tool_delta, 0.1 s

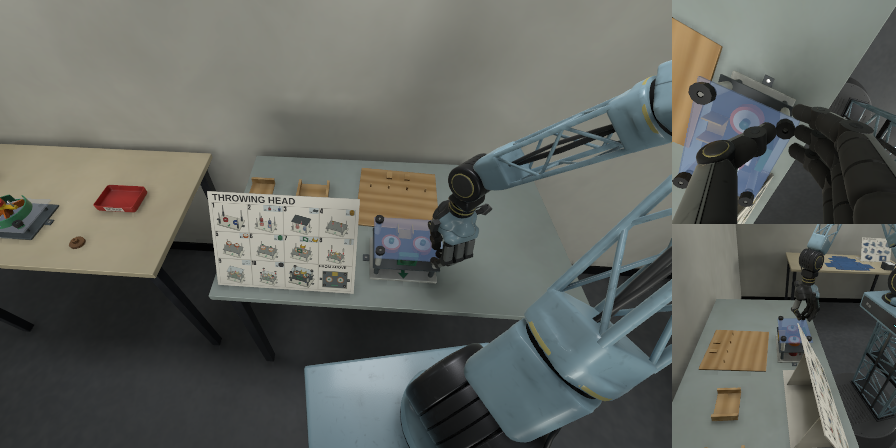R 294 741 489, 0 100 0, 32 0 -95, 23, tips 0 -22 175, 30 19 177, 0 24 178, -30 18 177. Base. Camera 1714, 0 79 62, 100 0 0

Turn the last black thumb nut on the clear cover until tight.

R500501500500500500485t500510496i500498499m500492498r500498499 B500500500
